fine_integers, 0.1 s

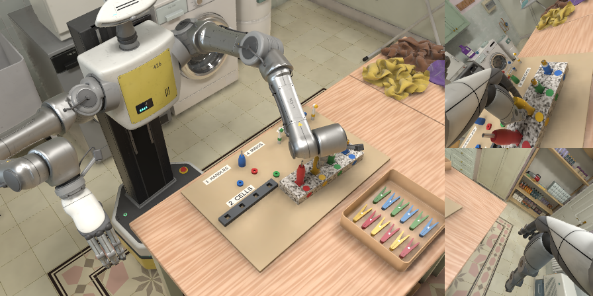R 553 -454 249, 0 0 -100, 98 -17 0, 104, tips 9 -10 133, 25 112 135, 7 113 135, -11 113 131. L 710 190 108, 0 0 -100, 74 -67 0, 12, tips 15 -30 134, 17 -69 136, 7 -47 80, -11 -43 71. Base. Camera 1128 -572 1076, -51 45 -73, 70 71 -6
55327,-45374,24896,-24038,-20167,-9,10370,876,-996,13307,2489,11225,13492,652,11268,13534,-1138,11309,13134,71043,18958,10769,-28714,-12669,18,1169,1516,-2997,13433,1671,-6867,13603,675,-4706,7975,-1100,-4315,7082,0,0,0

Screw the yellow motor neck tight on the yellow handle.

55352,-45391,24879,-24031,-20161,-18,10370,876,-993,13308,2491,11221,13493,655,11266,13535,-1140,11305,13136,71053,18959,10811,-30815,-5942,23,0,1657,-4759,12909,1912,-5260,12983,673,-4700,7641,-1100,-4313,6841,-2,7,1
